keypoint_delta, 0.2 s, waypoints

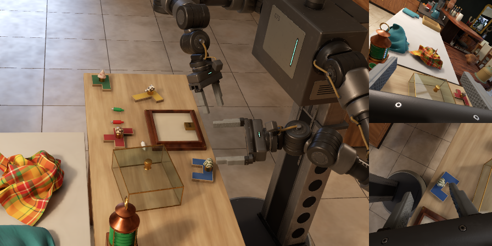R 214 942 1437, 39 85 -34, -65 -1 -76, 62. L 208 876 1164, -98 18 -2, -7 -27 96, 110. Base. Camera 1175, 8 58 81, 99 -13 0

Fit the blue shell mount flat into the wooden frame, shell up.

R507548465489509515493510511 L500500500500500500500500500 B500500500
